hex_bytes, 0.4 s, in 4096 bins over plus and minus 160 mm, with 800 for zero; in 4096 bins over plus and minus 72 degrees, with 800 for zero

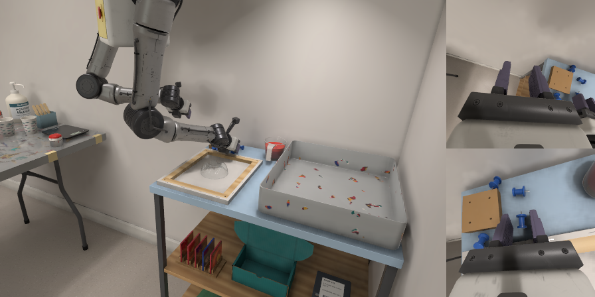R 60 483 1195, 41 57 72, 87 0 -49, 33. L -169 365 1305, 22 62 76, 96 0 -27, 36. Base. Camera 518, 1 38 93, 100 -3 0

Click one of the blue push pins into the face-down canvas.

787800851800800800D888008008008008008009DB800800800
